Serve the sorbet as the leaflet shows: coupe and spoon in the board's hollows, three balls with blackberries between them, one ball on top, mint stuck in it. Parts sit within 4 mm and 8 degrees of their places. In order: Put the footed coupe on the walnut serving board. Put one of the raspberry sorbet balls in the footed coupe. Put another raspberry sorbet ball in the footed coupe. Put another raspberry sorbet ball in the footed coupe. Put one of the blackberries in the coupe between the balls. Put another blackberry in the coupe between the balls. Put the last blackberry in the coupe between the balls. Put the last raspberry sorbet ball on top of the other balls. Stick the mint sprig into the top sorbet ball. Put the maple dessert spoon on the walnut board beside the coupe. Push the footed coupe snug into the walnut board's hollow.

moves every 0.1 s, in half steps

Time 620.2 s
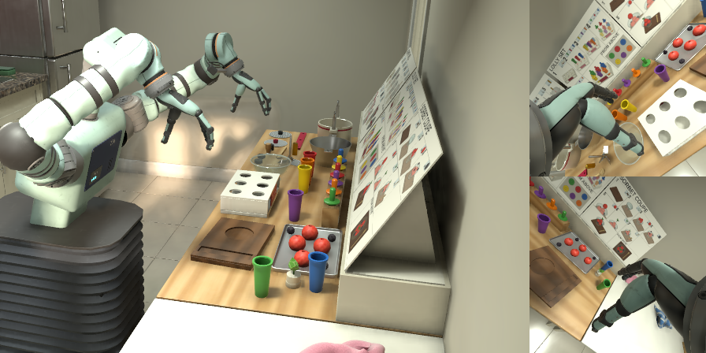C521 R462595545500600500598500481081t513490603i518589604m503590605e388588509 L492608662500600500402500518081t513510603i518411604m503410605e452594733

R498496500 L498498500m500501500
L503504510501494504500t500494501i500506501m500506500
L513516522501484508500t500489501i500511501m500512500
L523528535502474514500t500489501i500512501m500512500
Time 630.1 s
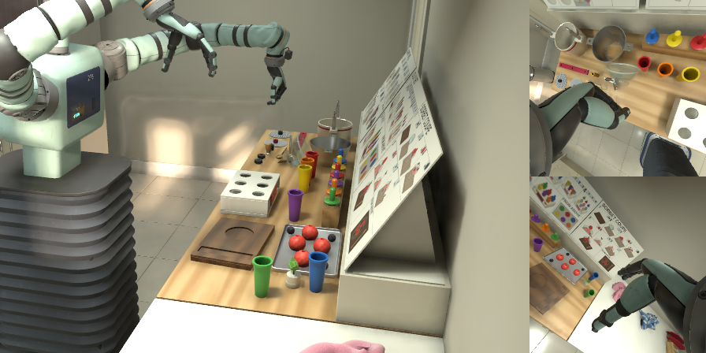C521 R465556545501600500598499481081t513490603i518589604m503590605e387547513 L509611704464580452450440437000t524460600i515462602m504457604e444567738

Lt493513504i498490504m500498501 B534500500
R516504496 Lt493511504i499492503m500501501 B529500500
Lt494510503i499493503 B516500500
Lt497504501
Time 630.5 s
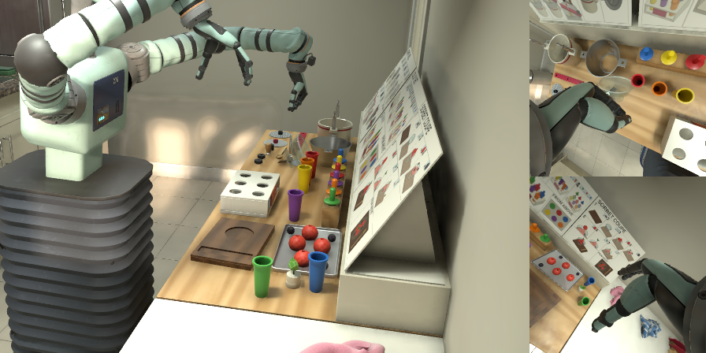C521 R481559542498600501598502482081t513490603i518589604m503590605e398547511 L524614701462579453451439437002t517470604i514454606m504457606e455567736

L469480506t498501501
Lt498499501
Lt498498500
Lt498497500
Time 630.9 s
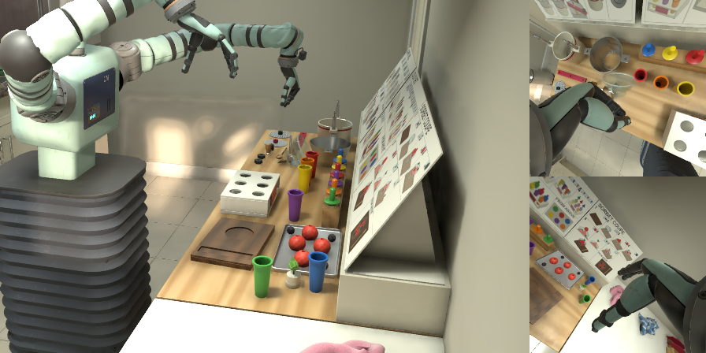C521 R475556543500600500598500481081t513490603i518589604m503590605e397547511 L519611703463580452450440437002t515470605i514454606m504457605e455567737

Lt498496500
hold
Lt499496500
Lt500492497i499504498m500504499
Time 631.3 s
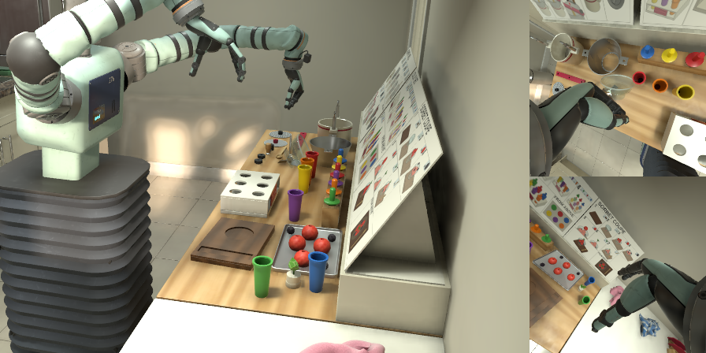C521 R477557542500600500598500482081t513490603i518589604m503590605e397547511 L521612702463580453451440437000t513466605i514454606m504458605e455567737

L492494501t502484493i498510495m500507497
L505506503502508500500t501490495i499506497m500502498
L514514510504520497500t500504500i499495500m500492500
L519520518503532495500t499517501i499484501m499480503
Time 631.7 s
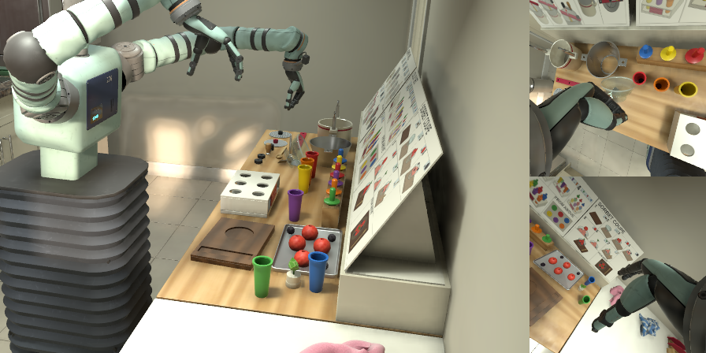C521 R477557542500600501598500481081t513490603i518589604m503590605e398547511 L523614704459581458443441442000t514464603i513453605m504456604e456568736

L517524524505542495500t499518502i499482501m500484502
R494496501 L516528528505548493500t499514501m500489500
R494496501 L518530530505552489500
L520534530505554489500
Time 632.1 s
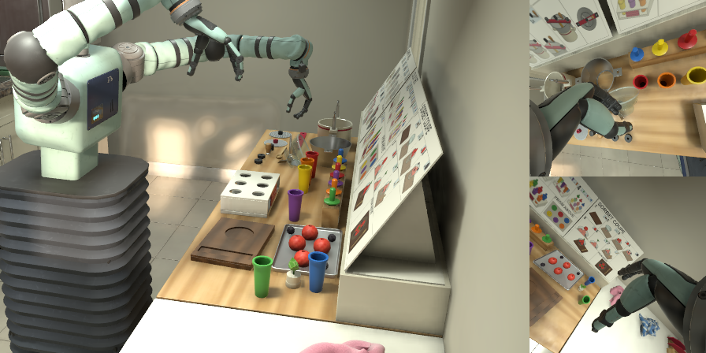C521 R477557542500600500598500481081t513490603i518589604m503590605e397547511 L527622711452585478423447465028t513480604i513437606m503441605e458574734

L522536529505554489500
L522536529503554490500
L520536530501552490500
L516534526501544492500
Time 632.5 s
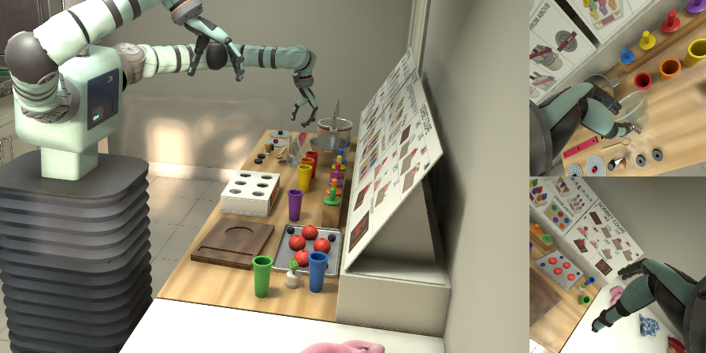C521 R477557542500600500598500481081t513490603i518589604m503590605e398547511 L532631718453588498412453498029t513480604i513437606m503441605e460581733

L511528521501536492500
L508528513501526494500
L503530508502514498500
L498520502
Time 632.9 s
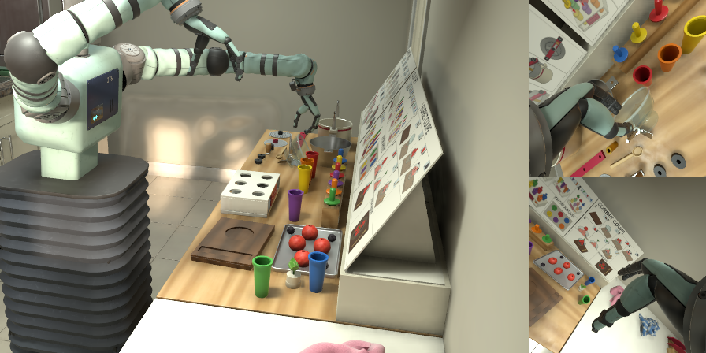C521 R477557542500600500598500481081t513490603i518589604m503590605e397547511 L534638721455589506412455513029t513480604i513437606m503441605e461585731

hold
L498496500500500498500
hold
L496496499i502498500
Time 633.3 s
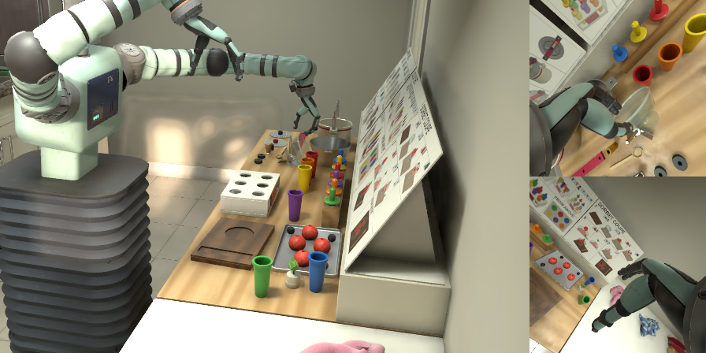C521 R477557542500600500598500481081t513490603i518589604m503590605e398547511 L534638721456590506411456513029t513480604i513437606m503441605e460586732

Li502501500
Li502502499
Li502503499
hold
Li501501500
Li501501500
hold
Li501501500
hold
Li501501500
hold
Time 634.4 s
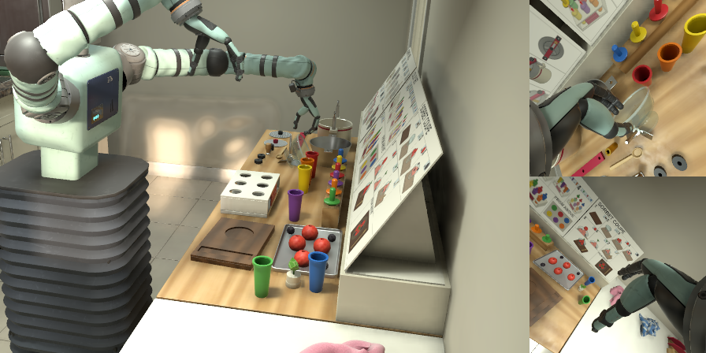C521 R477557542500600500598500481081t513490603i518589604m503590605e398547511 L534638721456590506411456513027t513481604i518441605m503442605e460586732

Li500501500
hold
L492506499
L484520498500500498500
L478526501
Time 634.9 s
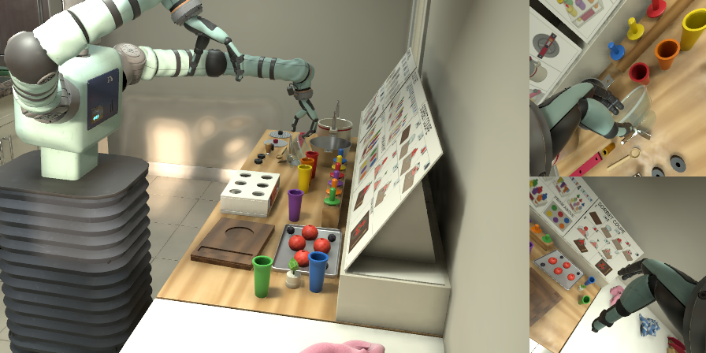C521 R477557542500600501598500482081t513490603i518589604m503590605e398547511 L533641721457590506411456513027t513481604i517441605m503442605e459587734

L476524503
L478520503
L482516502
L488510500
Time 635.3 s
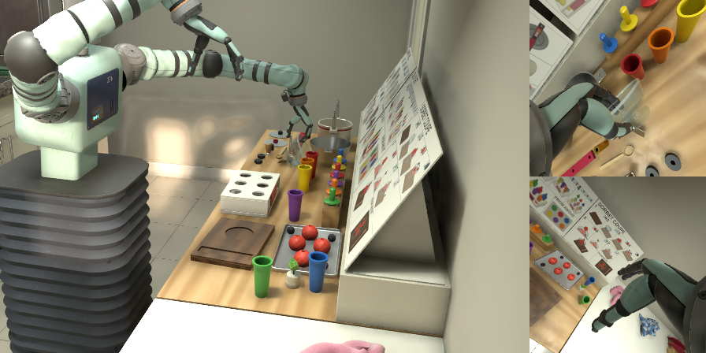C521 R477557542500600500598500481081t513490603i518589604m503590605e398547511 L529646721457590506411457513027t513481604i517441605m503442605e456589738

hold
hold
Lt500497500i500503500m500503500
Lt500486500i501508500m500508501
Lt500487500m500508501
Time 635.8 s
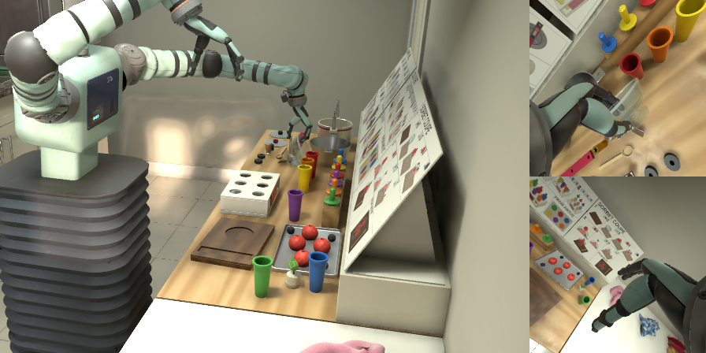C521 R477557542500600500598500481081t513490603i518589604m503590605e398547511 L529646721457590506411456513016t513474605i518446606m503446606e455589738

Li500508500m500509500
Li499508500m500507499
hold
Lm500504499
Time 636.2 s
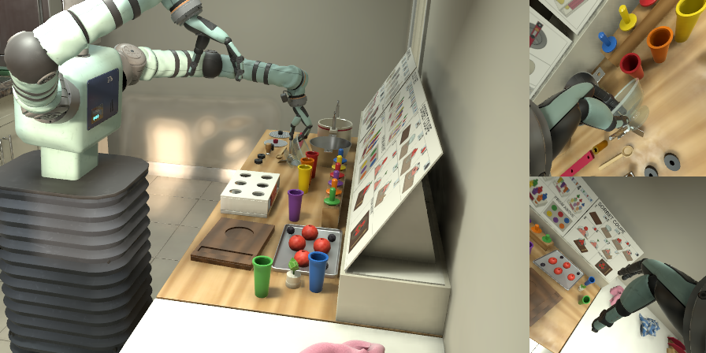C521 R477557542500600500598500481081t513490603i518589604m503590605e398547511 L529646721457590506411456513002t513468605i517453606m503453606e455589738

Lm500504498
Lt500499500i501502499m501505498
Lt500498500
Lt500497499i501500499
Lt500495499
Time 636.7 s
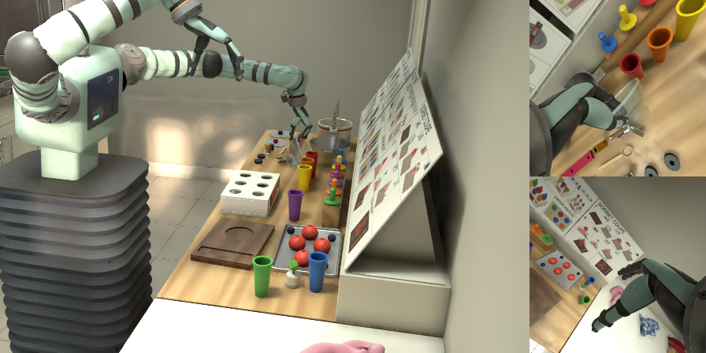C521 R477557542500600500598500481081t513490603i518589604m503590605e398547511 L529646721457590506411456513001t513468605i518454605m504455605e455589738

Lt501489496i500502498m500504496
Lt502485494i499505497
Lt502481491i498509495m499505495
Lt503480490i498513494m499507495
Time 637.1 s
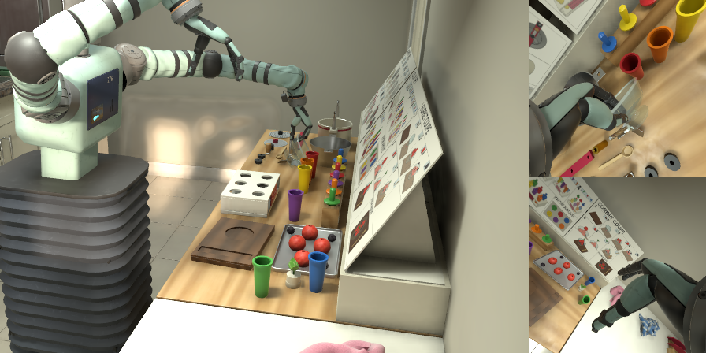C521 R477557542500600500598500481081t513490603i518589604m503590605e398547511 L529647721457590506411456513000t513464603i517453604m503454604e455589738

Lt503479488m500510494
Lt504478487i500513495m501512494
hold
hold
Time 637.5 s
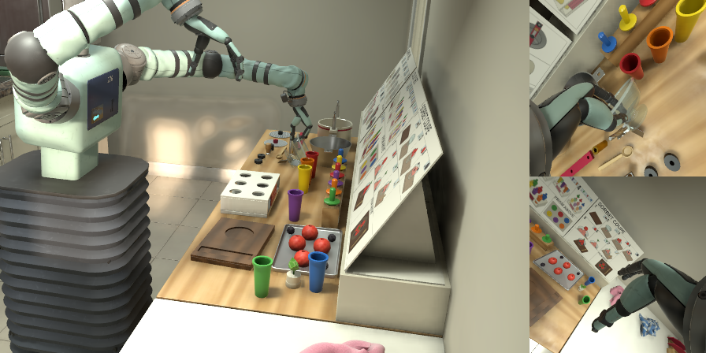C521 R477557542500600500598500481081t513490603i518589604m503590605e398547511 L529647721457590506411456513000t514464603i519454605m501455604e455589738

Lt500498500i499506498m502502500
Lt500496500i498510496m502503500
Lt500493499i498512495m503504500
Lt501489498i499513495m502505499
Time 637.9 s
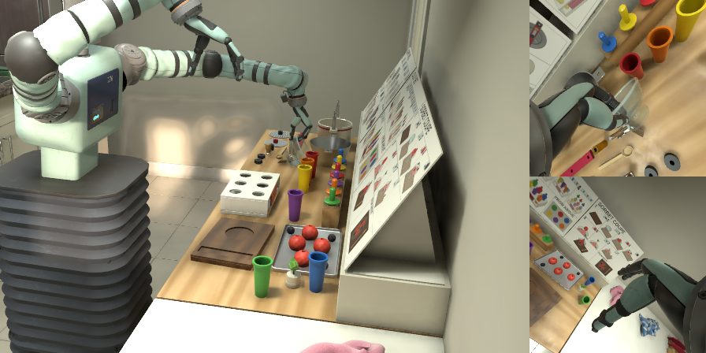C521 R477557542500600500598500481081t513490603i518589604m503590605e398547511 L529647721457590506411456513000t513467605i517456604m503455605e455589738

Lt501485496i499513494m502506497
Lt501482494i499514493m502506496
hold
hold
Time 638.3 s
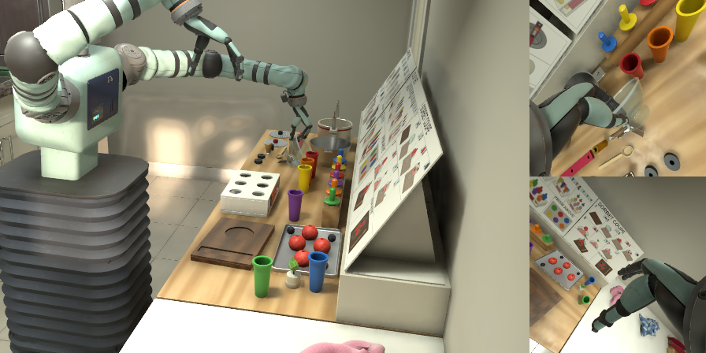C521 R477557542500600500598500481081t513490603i518589604m503590605e398547511 L529646721457590506411456513000t512467605i515457604m506456604e455589738

L500496500
Lt503493495i502503498m498500499
Lt503495496
Lt504497496
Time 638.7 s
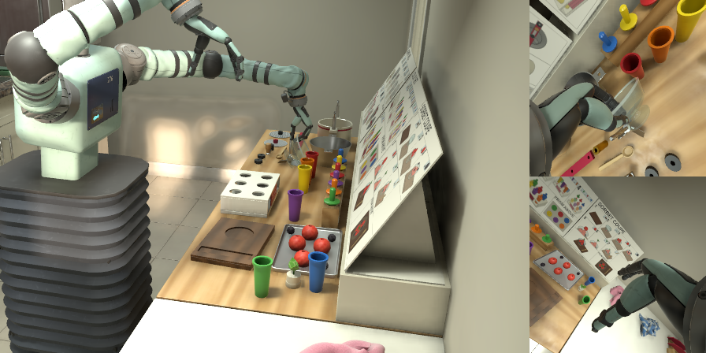C521 R477557542500600500598500481081t513490603i518589604m503590605e398547511 L529647722457590506411456513000t513467604i517455604m504455604e456589738

Lt505490493i501507496m498502498
Lt505483492i500510495m499506495
Lt504479491i499513493m500508494
Lt503480491i498515492m502511493
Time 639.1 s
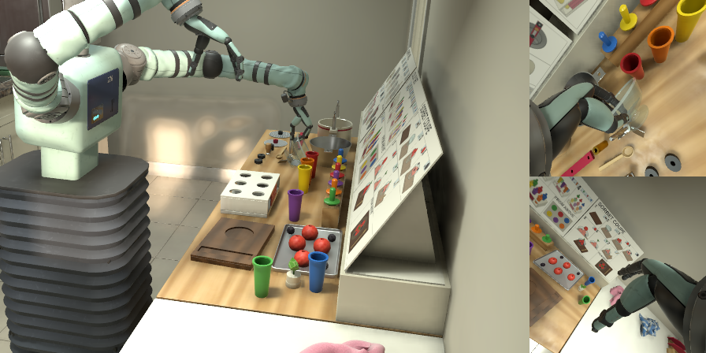C521 R477557542500600500598500481081t513490603i518589604m503590605e398547511 L529647722457590506411456513000t516466603i521456603m502456602e455589738

Lt501481491m502512493
Lt499480490
Lt497479490m503511495
hold
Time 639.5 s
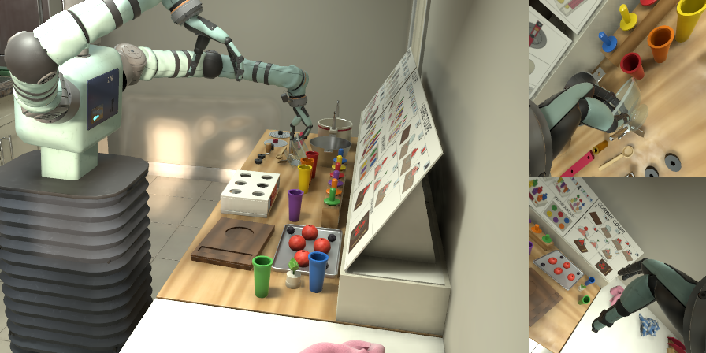C521 R477557542500600500598500481081t513490603i518589604m503590605e398547511 L529647722457590506411456513000t516467603i520456603m503458602e455589738

hold
hold
hold
Lt498487495i499503499m501500500
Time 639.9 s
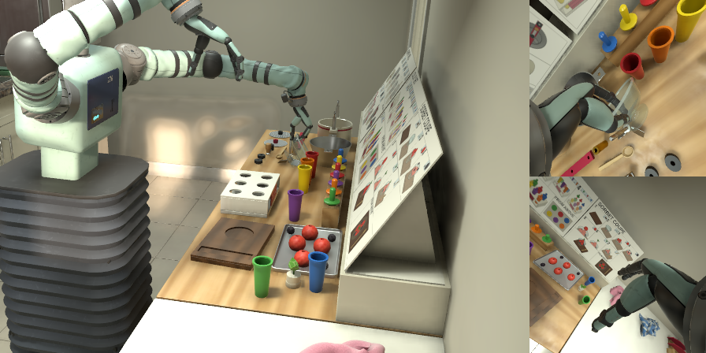C521 R477557542500600500598500481081t513490603i518589604m503590605e398547511 L529647722457590506411456513000t516467603i520456603m502458603e455589738

Lt497486494
L498494498500504498500
L496494499500508500500t497488495m500503498
L496496499500510500500
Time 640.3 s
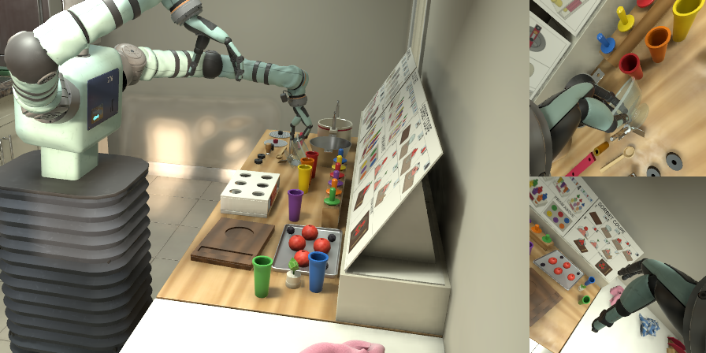C521 R477557542500600500598500481081t513490603i518589604m503590605e398547511 L529646721457590508411456516000t515465603i520454604m502455604e455589738

L498496498500508500500m501504498
L498496498500504500500
hold
hold
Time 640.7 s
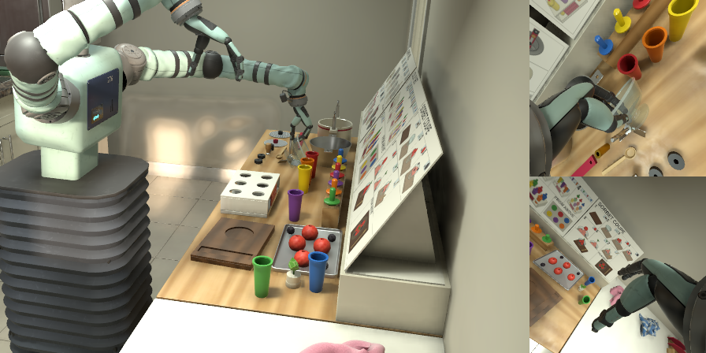C521 R477557542500600500598500481081t513490603i518589604m503590605e398547511 L529646721457590509412456519000t514465603i521454604m502455604e456589738

L491492495500504500500
L487488492500508500500
L483484490500512500500
L478482487500514500500
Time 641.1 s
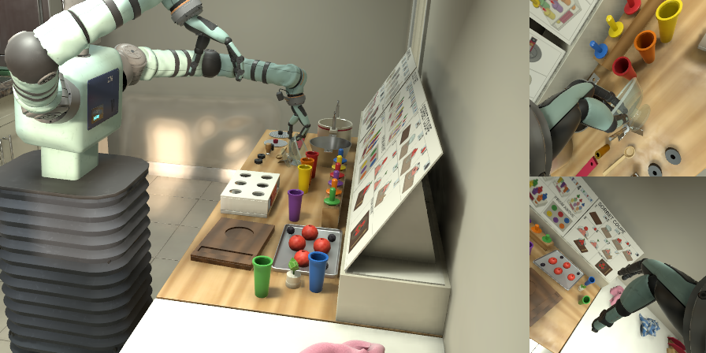C521 R477557542500600500598500481081t513490603i518589604m503590605e398547511 L526645720458590512414456525000t514465603i521454604m502454604e454589739

L473480479500514500500
L468480476500512500500
L468486474498508500500
L468490472498504500500
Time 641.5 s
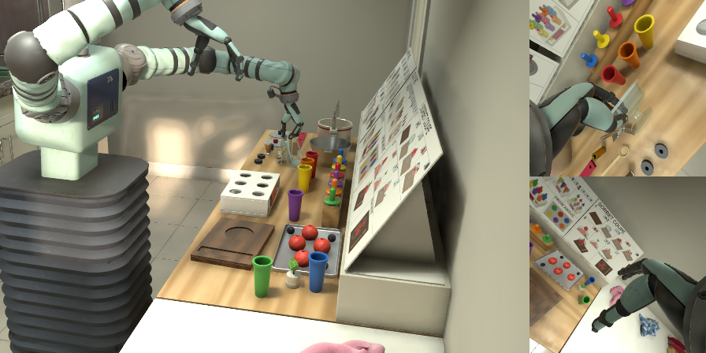C521 R477557542500600500598500481081t513490603i518589604m503590605e398547511 L520642715460590515416457532000t514465602i521454605m502454605e451586743

L466492472500504500500
L466492472
L468490472
L468490472498502502500
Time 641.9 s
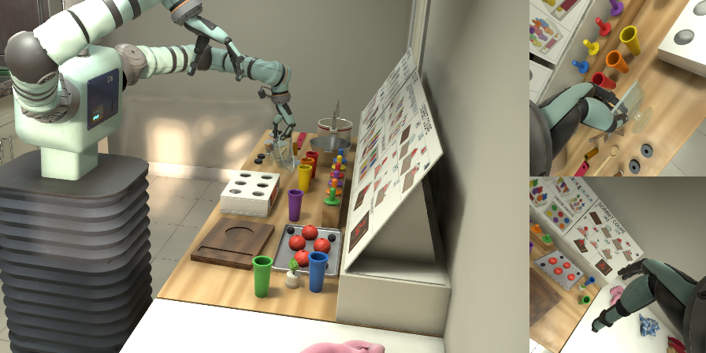C521 R477557542500600500598500481081t513490603i518589604m503590605e398547511 L513641708460590516416457533000t514465602i521454605m502454605e448585746

L470492474e498488502
L475492477500502500500
L484494486
hold
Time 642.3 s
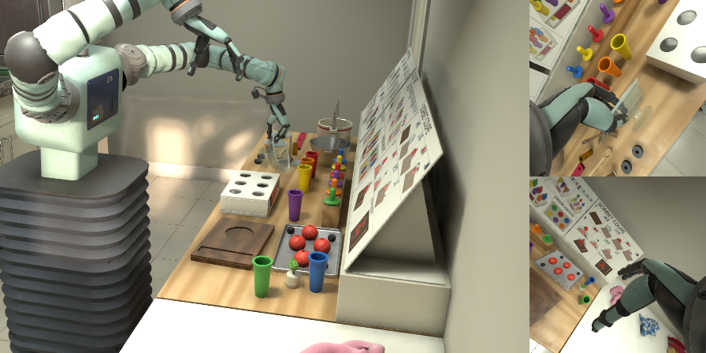C521 R477557542500600500598500481081t513490603i518589604m503590605e398547511 L509641705460590517417457534000t514465602i521454605m502454605e447582747

hold
hold
hold
L495476497
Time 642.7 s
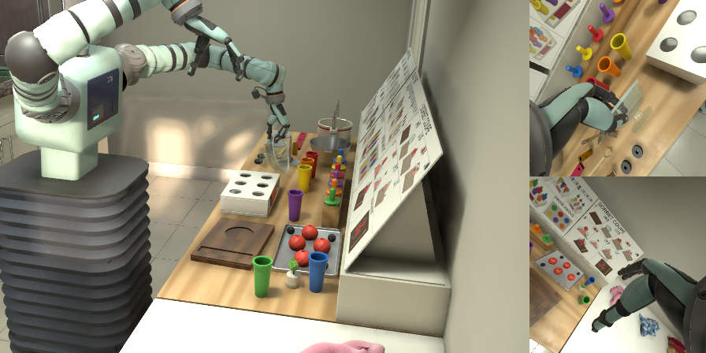C521 R477557542500600500598500481081t513490603i518589604m503590605e398547511 L509641705460590517417456534000t514465602i521454605m502454605e447583747

L493456493
L490442485
L486436474
L481442448498504498500
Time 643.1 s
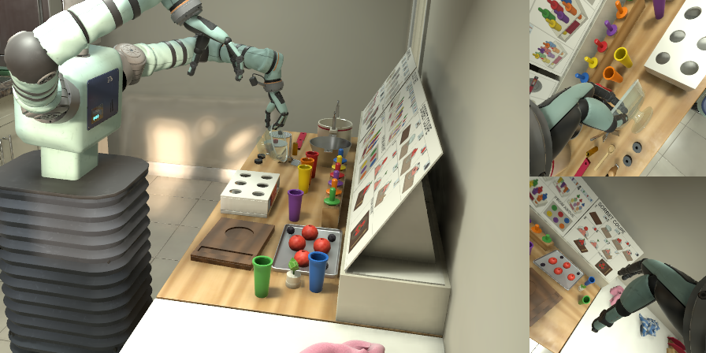C521 R477557542500600500598500481081t513490603i518589604m503590605e398547511 L507629700461590517416457535000t514465602i521454605m502454605e447578747

L475458423497508496500
L472476409497510496500
L471488405497510496500
L473496403497512496500
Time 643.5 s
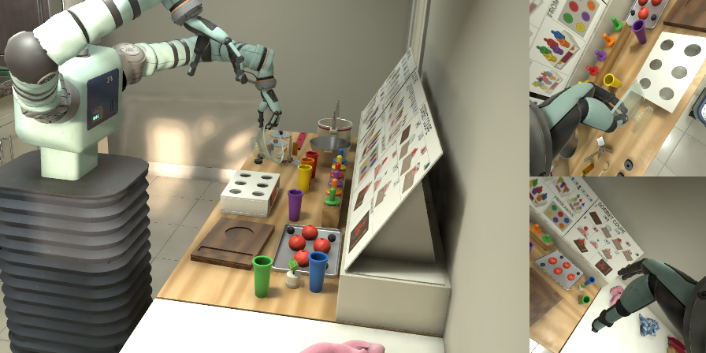C521 R477557542500600500598500481081t513490603i518589604m503590605e398547511 L502625680465592518418460542000t514465602i521454605m502454605e452576742

L473498403497512496500
L471496405497510496500
L471496405497510496500
L471496405495510497500
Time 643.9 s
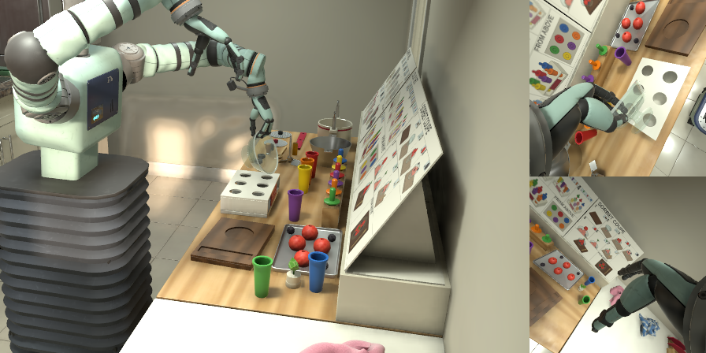C521 R477557542500600500598500481081t513490603i518589604m503590605e398547511 L496625659469593520421463549000t514465602i521454605m502454605e460578731

L471496405495510495500
L471496405495510495500
L471496405495510497500
L471496405495512497500
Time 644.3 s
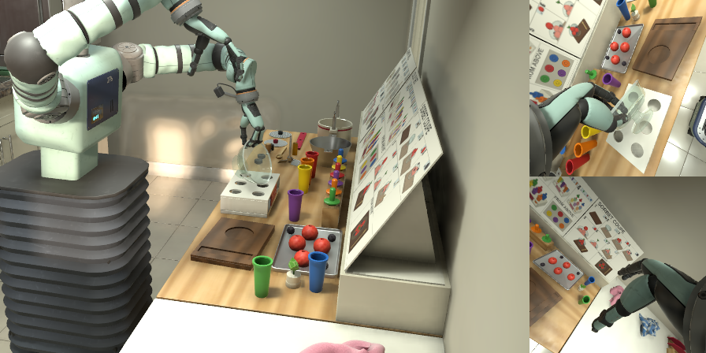C521 R477557542500600500598500481081t513490603i518589604m503590605e398547511 L490625637473594520424466556000t514465602i521454605m502454605e468578717

L473496407495512495500
L471498407495510495500
L471500407495510495500
L474502411493510493500e510518422
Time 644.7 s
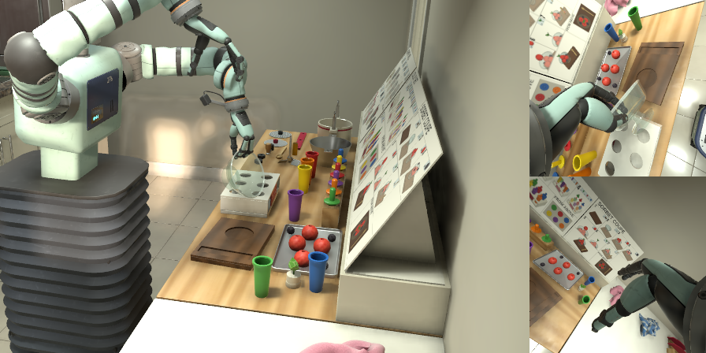C521 R477557542500600500598500481081t513490603i518589604m503590605e398547511 L485626616478596520428471563000t514465602i521454605m502454605e472579699

L477504416493508493500e504522429
L478506428493506493500
L482506442491506493500
L486504455491504493500
